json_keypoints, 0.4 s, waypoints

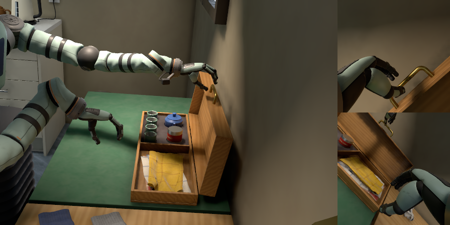R 495 -166 964, 30 3 -95, 95 8 30, 50, tips 12 8 105, 18 71 106, 3 71 105. L 810 83 1067, 70 0 -71, -71 0 -70, 26, tips 13 -20 105, 18 -58 106, 3 -58 105. Base. Camera 630 -1145 1483, 3 92 -40, 100 0 8
{"right": {"points": [458.9, -169.0, 1078.4, 462.0, -168.7, 953.4, 528.4, -163.0, 974.7], "thumb": [12.4, 8.1, 104.6], "index": [18.0, 70.5, 105.6], "middle": [3.4, 70.7, 105.2]}, "left": {"points": [725.2, 83.3, 1151.9, 793.3, 83.4, 1050.5, 825.7, 83.4, 1082.5], "thumb": [12.7, -20.3, 104.7], "index": [18.0, -58.5, 105.6], "middle": [3.3, -58.3, 105.3]}, "base": [0.0, 0.0, 0.000]}

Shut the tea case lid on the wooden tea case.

{"right": {"points": [459.0, -169.1, 1078.3, 461.9, -168.8, 953.3, 528.6, -163.0, 974.6], "thumb": [12.5, 7.9, 104.5], "index": [17.9, 71.0, 105.5], "middle": [3.4, 70.9, 105.2]}, "left": {"points": [748.0, 83.7, 1130.0, 816.9, 83.7, 1029.1, 849.2, 83.7, 1061.5], "thumb": [12.2, -20.2, 104.5], "index": [18.0, -58.4, 105.6], "middle": [3.3, -58.4, 105.7]}, "base": [-0.1, 0.0, 0.000]}
